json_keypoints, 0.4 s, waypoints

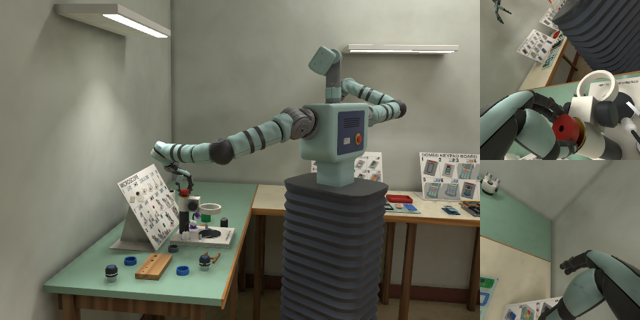R 304 -476 482, 0 0 -100, 100 7 0, 81, tips 13 -10 103, 18 89 104, 3 90 105. L 426 449 202, 1 -1 -100, 4 100 -1, 30, tips 11 -18 104, 21 -60 105, 4 -60 105. Base. Camera -843 1513 631, 66 -73 -17, -74 -67 2
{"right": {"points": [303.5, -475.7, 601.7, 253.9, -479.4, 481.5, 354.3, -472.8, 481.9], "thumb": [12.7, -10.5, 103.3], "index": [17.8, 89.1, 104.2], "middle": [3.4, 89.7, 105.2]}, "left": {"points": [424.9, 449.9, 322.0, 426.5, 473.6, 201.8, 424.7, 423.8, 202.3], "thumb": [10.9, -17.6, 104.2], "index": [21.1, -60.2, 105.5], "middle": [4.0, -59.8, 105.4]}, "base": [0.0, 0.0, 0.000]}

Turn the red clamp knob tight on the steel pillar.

{"right": {"points": [303.1, -476.4, 601.5, 253.6, -480.0, 481.3, 353.9, -473.4, 481.8], "thumb": [12.6, -10.3, 103.3], "index": [17.8, 89.0, 104.3], "middle": [3.4, 89.6, 105.3]}, "left": {"points": [425.2, 447.9, 322.5, 435.4, 473.4, 202.4, 414.5, 422.2, 202.5], "thumb": [11.2, -14.4, 104.5], "index": [21.2, -63.6, 105.6], "middle": [3.9, -63.2, 105.7]}, "base": [0.0, -0.2, 0.000]}
